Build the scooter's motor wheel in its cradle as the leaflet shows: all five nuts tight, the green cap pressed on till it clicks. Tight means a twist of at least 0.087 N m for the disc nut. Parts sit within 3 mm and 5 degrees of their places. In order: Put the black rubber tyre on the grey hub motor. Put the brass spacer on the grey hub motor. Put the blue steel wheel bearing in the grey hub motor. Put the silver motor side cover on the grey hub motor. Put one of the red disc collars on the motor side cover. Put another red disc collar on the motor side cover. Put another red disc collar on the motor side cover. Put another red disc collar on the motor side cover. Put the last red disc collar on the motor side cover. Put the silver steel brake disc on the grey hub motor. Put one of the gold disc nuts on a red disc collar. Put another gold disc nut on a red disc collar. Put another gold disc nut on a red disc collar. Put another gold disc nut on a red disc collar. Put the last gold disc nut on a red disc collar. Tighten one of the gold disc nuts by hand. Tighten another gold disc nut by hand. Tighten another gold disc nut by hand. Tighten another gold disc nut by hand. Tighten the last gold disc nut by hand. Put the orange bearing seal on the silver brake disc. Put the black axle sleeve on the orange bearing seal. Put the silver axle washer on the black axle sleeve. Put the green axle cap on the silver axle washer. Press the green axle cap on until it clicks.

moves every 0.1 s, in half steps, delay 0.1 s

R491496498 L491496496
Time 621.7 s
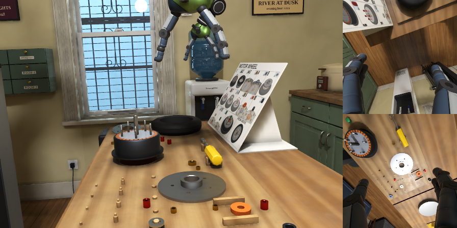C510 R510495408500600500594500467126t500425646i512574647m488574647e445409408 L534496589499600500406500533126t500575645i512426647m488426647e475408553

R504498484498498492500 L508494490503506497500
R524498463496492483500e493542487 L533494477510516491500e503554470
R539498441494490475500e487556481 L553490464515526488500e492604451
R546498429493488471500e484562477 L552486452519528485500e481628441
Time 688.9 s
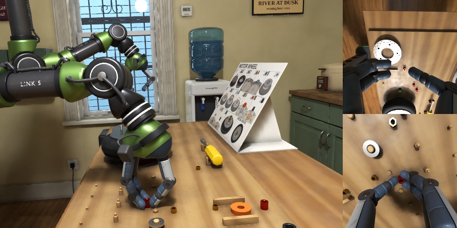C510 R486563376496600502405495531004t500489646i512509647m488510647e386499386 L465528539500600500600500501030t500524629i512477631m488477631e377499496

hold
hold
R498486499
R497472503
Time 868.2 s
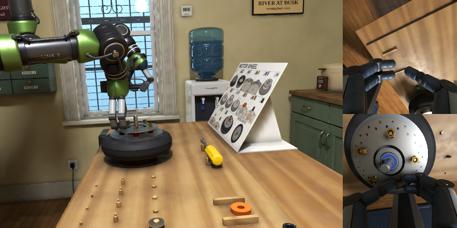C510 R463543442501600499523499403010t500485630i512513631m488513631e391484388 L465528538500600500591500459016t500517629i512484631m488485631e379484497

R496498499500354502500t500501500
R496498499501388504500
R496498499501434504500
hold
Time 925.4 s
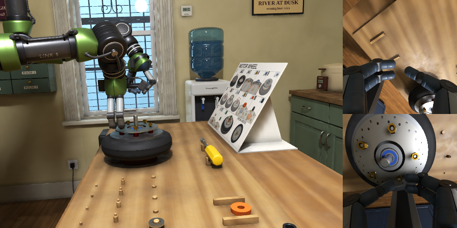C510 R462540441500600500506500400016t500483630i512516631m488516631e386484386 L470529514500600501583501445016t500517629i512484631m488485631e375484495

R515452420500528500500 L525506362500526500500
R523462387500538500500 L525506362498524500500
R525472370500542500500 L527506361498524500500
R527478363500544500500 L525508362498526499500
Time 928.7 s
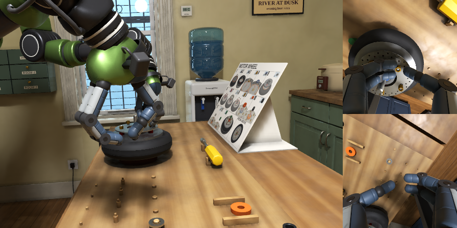C510 R481528354500600500419500441016t500483630i512516631m488516631e391484384 L484543443500600500549500413011t500515629i512487631m488486631e394482489

hold
hold
L497500503t500495500i500505500m500505500
hold
L497502503t500495500i500505500m500505500
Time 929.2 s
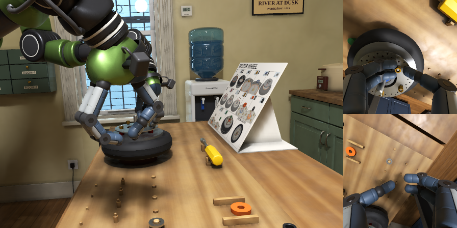C510 R481528354500600500419500441016t500483630i512516631m488516631e391484384 L484543443500600500549500413005t500512629i512489631m488489631e394483489

Lt500495500i500505500m500505500
L499504502t500501500i500505500m500505500
L497506503500508500500t500499499i500501499m500501499
L497506503502544500500t500496497i500502497m500501497
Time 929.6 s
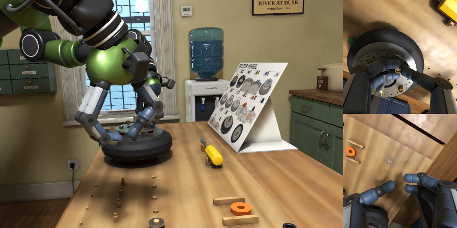C510 R481528353500600500419500441016t500483630i512516631m488516631e391484384 L484543443500600500549500413000t500510629i512493631m488494631e394482489

L494504501502588501500t500493496i500504496m500503497
L494504501500622502500
L494502501499638502500i500504498
L493502504499642502500
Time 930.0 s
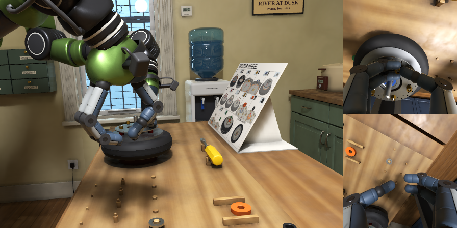C510 R481528353500600500419500441016t500483630i512516631m488516631e391484383 L483544443500600502495502400000t500507627i512494629m488495629e402480487

L493500506498644500500
L494500508499644502500
L496500507499638502500
L495500505499600504500
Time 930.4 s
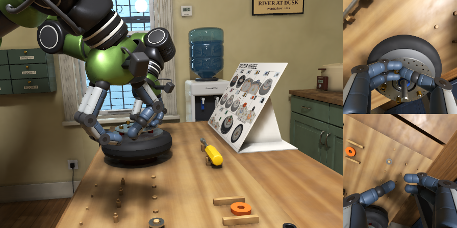C510 R481528353500600500419500441016t500483630i512516631m488516631e391484384 L483544443501600501425502433000t500507627i512495628m488495629e414476483

L497500505
hold
hold
hold
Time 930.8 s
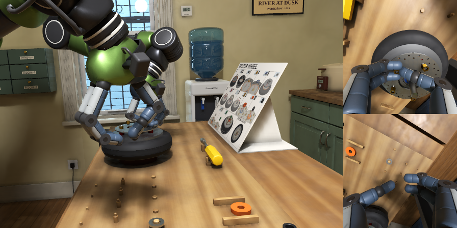C510 R481528354500600500419500441016t500483630i512516631m488516631e391484384 L482544443500600500412500453000t500507627i512495628m488495629e418474481

L501500504500502500500
hold
hold
hold
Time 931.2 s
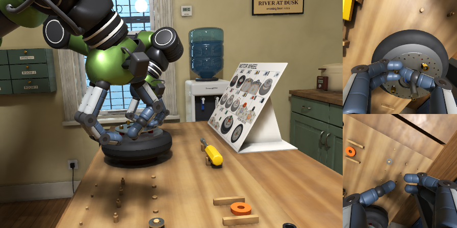C510 R481528353500600500419500441016t500483630i512516631m488516631e391484384 L482544443500600501411500454000t500507627i512495628m488495629e418474481

L501496504t500497499i500501500
L501492504500492500500t500501501i500498501m500498501
L501492504500456500500t500505502i500494502m500494501
L502494501500412498500t500506502i500493502m500493502
L500496502500378498500t500505501i500493501m500493501
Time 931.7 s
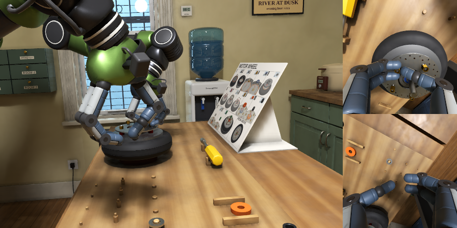C510 R481528353500600500419500441016t500483630i512516631m488516631e391484384 L483543443500600501422501438003t500511629i512491630m488490630e416475482

L498498500498362499500t500503501i500495501
L498498500498358499500i500498500m500499500
L500498500498358499500
L500498500498358499500i500501500
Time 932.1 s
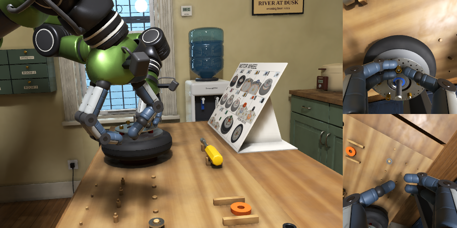C510 R481528354500600500419500441016t500483630i512516631m488516631e391484384 L483543443500600502488501401010t500514629i512487630m488487631e404480487

L502498500498364499500
L502498500497402497500
L500498500497446497500
hold
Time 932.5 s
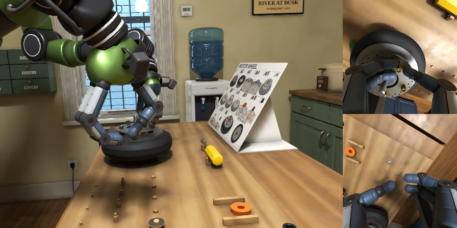C510 R481528354500600500419500441016t500483630i512516631m488516631e391484384 L484543443499600500547500412009t500514630i512488631m488487630e395482489

L499500502500494498500
hold
L498498500
hold
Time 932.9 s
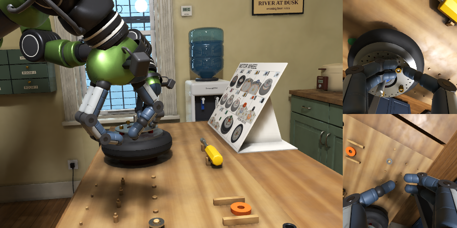C510 R481528354500600500419500441016t500483630i512516631m488516631e391484384 L484543443500600500549500413009t500514630i512488631m488487630e394483490

Lt500495500i500505500m500505500
L498502500
Lt500495500i500505500m500505500
L498504500t500499500i500505500m500505500
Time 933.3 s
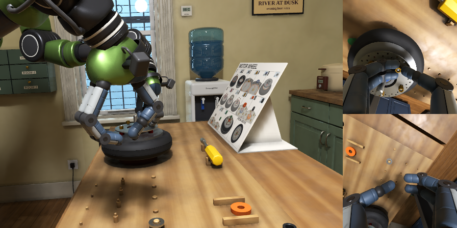C510 R481528354500600500419500441016t500483630i512516631m488516631e391484384 L484543443500600500549500413001t500510630i512492631m488492631e394483489

Lt500499499i500501499m500501499
L497506503t500496497i500502498m500502498
L496506501502524501500t500493496i500504497m500504497
L494504501502566501500t500493496
